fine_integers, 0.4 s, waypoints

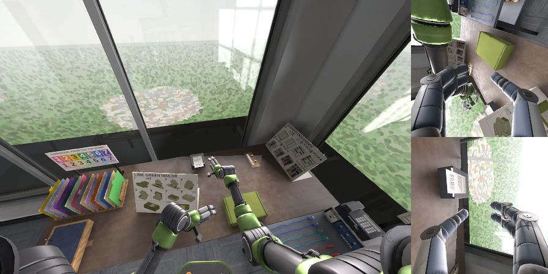R 707 -48 215, 85 42 -33, 29 15 95, 40, tips 0 -29 146, 12 28 147, -12 27 146. L 337 -25 315, 35 -75 -56, -23 50 -83, 39, tips 0 29 146, 12 -28 147, -12 -28 146. Base. Camera 117 5 1030, 73 -2 -69, -2 -100 0
70725,-4828,21509,11321,18349,13056,3960,0,-2920,14554,1152,2755,14694,-1152,2745,14617,33698,-2506,31528,-5611,25397,-13567,3949,0,2899,14556,1152,-2768,14672,-1151,-2752,14646,0,0,0

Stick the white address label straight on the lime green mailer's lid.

70685,-4992,21508,11328,18333,13090,3963,0,-2912,14507,1151,2788,14701,-1151,2756,14613,33657,-2611,31561,-5602,25409,-13521,3926,0,2853,14607,1151,-2729,14620,-1151,-2708,14637,1499,4432,-262
